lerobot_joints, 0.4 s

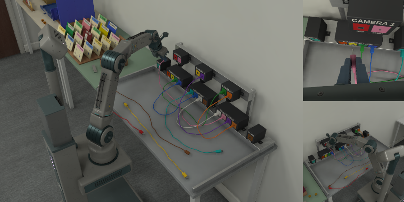R joints -23 19 3 81 -10 52 18, 627 243 230, 48 10 -87, 21 -98 1, 9. Torso joints 330. Base. Camera -366 -1210 1279, 41 67 -62, 84 -54 -2
{"j1.pos": -23.3, "j2.pos": 19.2, "j3.pos": 3.2, "j4.pos": 80.6, "j5.pos": -10.1, "j6.pos": 52.4, "j7.pos": 17.7, "grip.pos": 8, "t1.pos": 330.3, "forward.pos": 0.0, "left.pos": 0.0, "turn_left.pos": 0.0}

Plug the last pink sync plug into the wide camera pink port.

{"j1.pos": -23.1, "j2.pos": 21.1, "j3.pos": -0.9, "j4.pos": 77.4, "j5.pos": -12.7, "j6.pos": 55.0, "j7.pos": 25.6, "grip.pos": 0, "t1.pos": 330.3, "forward.pos": -0.1, "left.pos": 0.0, "turn_left.pos": 0.0}
